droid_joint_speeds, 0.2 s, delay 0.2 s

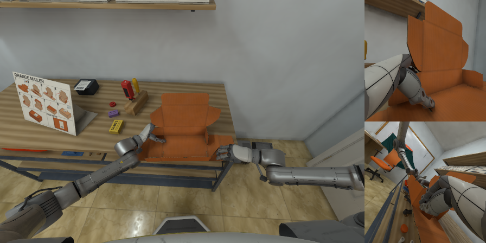R joints 27 71 -86 110 33 31 1, 438 -208 847, 29 58 -76, 17 75 64, 0, tips 18 45 134, 25 55 135, 6 54 134, -11 54 131. L joints 18 36 -53 89 25 11 51, 604 65 848, 19 -82 -55, -82 18 -55, 94, tips 10 -1 135, 24 -111 135, 7 -113 135, -11 -113 131. Torso joints 809. Base. Head -3 50. Camera 129 -5 1504, 64 -3 -77, -5 -100 0

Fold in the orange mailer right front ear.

[-0.07, -0.20, 0.27, 0.19, 0.11, -0.44, -0.11, 1.00, 0.000, 0.000, 0.000, 0.000, 0.000, 0.000, 0.000, 0.000, 0.000, 0.000, 0.000, 0.000, 0.00, 0.00, 0.00, 0.01, 0.00, 0.00, 0.00, 0.01, 0.000, 0.000, 0.000, 0.001, -0.009, -0.001, 0.000, 0.000, 0.000, 0.000, 0.000, 0.000, 0.000, 0.000, 0.000, 0.00, 0.00, 0.00]
